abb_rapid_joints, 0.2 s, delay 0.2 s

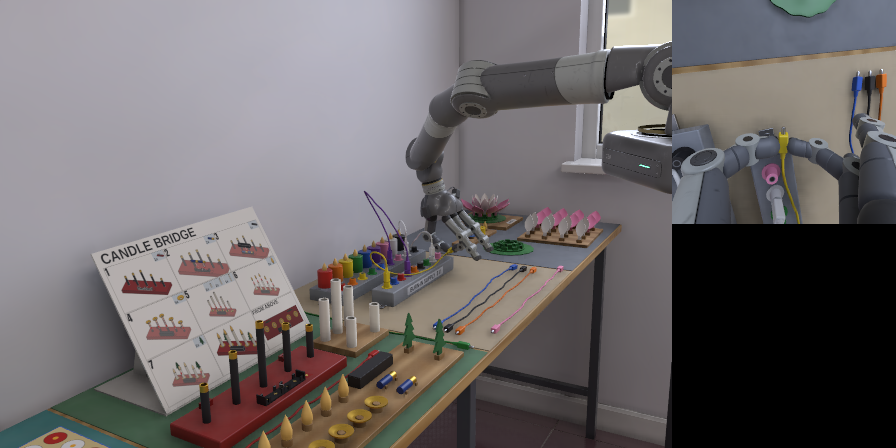R joints 38 90 -54 58 -107 -75 -10, 311 -596 48, -26 5 -96, -61 77 21, 7, tips 0 -17 157, 30 98 176, 0 13 160, -30 98 175. Torso joints 915. Base. Camera 798 1182 570, -9 -97 -23, -99 10 -4
MoveAbsJ [37.7,90.0,-53.9,57.9,-107.1,-75.5,-10.0], vmax, fine, tool0;
g_MoveTo 7.2;
Set_thumb [0.0,-17.2,157.2];
Set_index [30.3,97.8,175.6];
Set_middle [0.0,13.3,159.6];
Set_ring [-30.3,98.3,175.2];
Set_torso [915.5];
Set_base [0.0,0.0,0.0];

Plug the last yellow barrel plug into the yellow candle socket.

MoveAbsJ [35.2,93.7,-56.2,56.3,-109.1,-73.1,-7.0], vmax, fine, tool0;
g_MoveTo 0.0;
Set_thumb [0.0,-13.6,155.9];
Set_index [30.3,97.7,175.7];
Set_middle [0.0,6.4,156.3];
Set_ring [-30.3,97.8,175.4];
